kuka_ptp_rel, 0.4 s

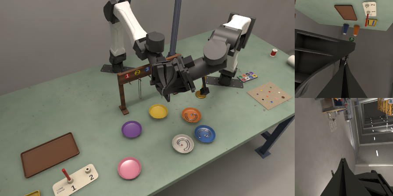R joints 43 7 110 -27 110 0, 489 21 264, 92 40 0, -40 92 0, 1. L joints 21 26 52 49 44 -27, 493 16 298, 26 -87 -41, 96 29 -1, 1. Camera 989 42 789, -68 -12 -73, -18 98 0

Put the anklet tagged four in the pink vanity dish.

R: GRIP(0.0)
L: GRIP(13.3)
